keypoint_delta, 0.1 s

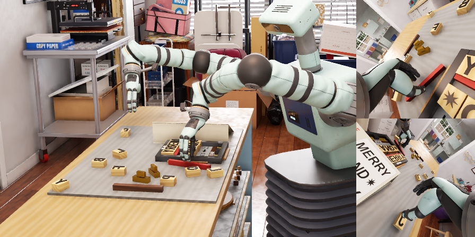R -170 497 2029, 1 100 0, -12 0 -99, 54, tips 13 6 105, 18 72 106, 4 72 105. L 12 573 1694, 0 100 0, 46 0 89, 24, tips 13 -21 104, 18 -58 105, 3 -58 105. Base. Camera 617, -1 26 97, 100 3 0

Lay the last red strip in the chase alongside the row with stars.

R500500500499500496500500505t500500500i500500500m500500500 L499510500497499492505499507t500496500i500505500m500505500 B500500500
